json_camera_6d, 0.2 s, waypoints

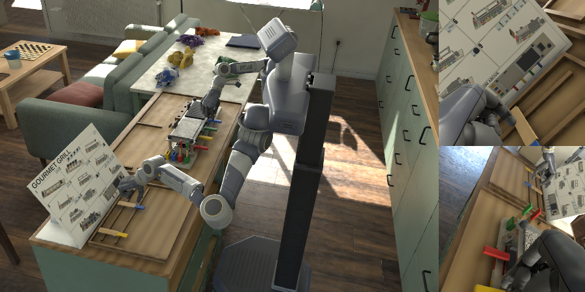R -35 -134 1912, -2 82 58, -51 49 -71, 0, tips 21 44 80, 18 45 123, 6 43 75, -10 40 66, -23 39 59. L -342 206 1578, -6 83 55, 92 26 -30, 19, tips 15 -23 124, 15 -71 126, 6 -43 74, -10 -40 66, -21 -39 59. Base. Camera 1154, 3 -82 -58
{"right": {"position": [-0.035, -0.134, 1.912], "rotation": [0.859, 0.313, -0.405, -0.511, 0.487, -0.709], "gripper": 0.000, "thumb": [0.021, 0.044, 0.080], "index": [0.018, 0.045, 0.123], "middle": [0.006, 0.043, 0.075], "ring": [-0.010, 0.040, 0.066], "little": [-0.023, 0.039, 0.059]}, "left": {"position": [-0.342, 0.206, 1.578], "rotation": [0.393, -0.492, 0.777, 0.918, 0.262, -0.298], "gripper": 0.019, "thumb": [0.015, -0.023, 0.124], "index": [0.015, -0.071, 0.126], "middle": [0.006, -0.043, 0.074], "ring": [-0.010, -0.040, 0.066], "little": [-0.021, -0.039, 0.059]}, "base": [0.000, 0.000, 0.000]}

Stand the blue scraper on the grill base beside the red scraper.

{"right": {"position": [-0.035, -0.134, 1.912], "rotation": [0.856, 0.315, -0.410, -0.516, 0.481, -0.709], "gripper": 0.000, "thumb": [0.022, 0.044, 0.080], "index": [0.017, 0.048, 0.125], "middle": [0.006, 0.043, 0.075], "ring": [-0.010, 0.040, 0.067], "little": [-0.023, 0.039, 0.059]}, "left": {"position": [-0.339, 0.207, 1.577], "rotation": [0.650, -0.399, 0.647, 0.758, 0.401, -0.514], "gripper": 0.019, "thumb": [0.015, -0.023, 0.124], "index": [0.015, -0.070, 0.126], "middle": [0.006, -0.044, 0.073], "ring": [-0.010, -0.040, 0.066], "little": [-0.022, -0.039, 0.059]}, "base": [0.000, 0.000, 0.000]}
